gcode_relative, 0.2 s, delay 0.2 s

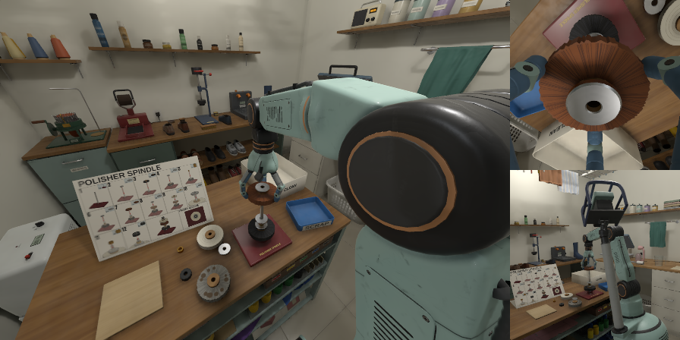R 415 -84 253, -1 0 -100, 94 34 0, 94, tips 0 -56 146, 47 27 146, -48 28 146. Base. Camera 57 163 613, 72 -44 -54, -52 -85 0

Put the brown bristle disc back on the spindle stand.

G91 G1 X0.0 Y0.0 Z-22.2 A0.0 B0.0 C0.0 S79.3
